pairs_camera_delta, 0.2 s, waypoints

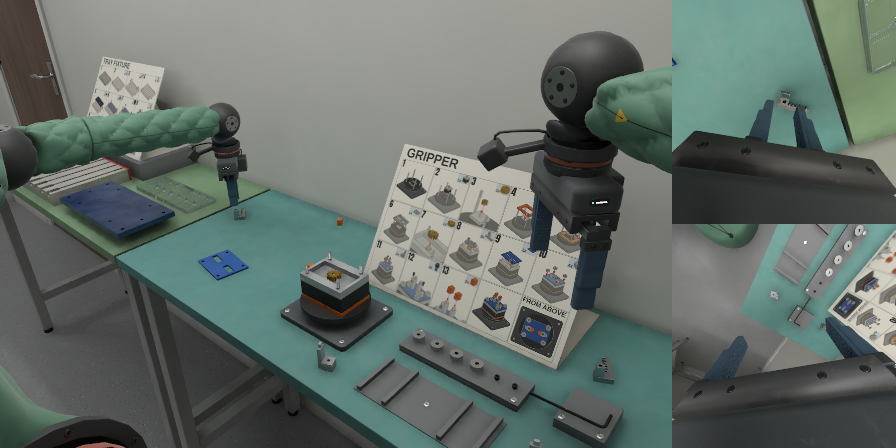R 252 48 606, 5 89 46, -3 -46 89, 110. L -267 -68 1411, 6 89 46, -10 -45 89, 30. Camera 1487, -5 -89 -46

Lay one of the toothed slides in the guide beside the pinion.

R: position x=+0 y=+0 z=+0 rotation rx=-0.1 ry=-0.1 rz=+0.3 | L: position x=+0 y=+6 z=+4 rotation rx=-0.4 ry=-0.8 rz=-0.1
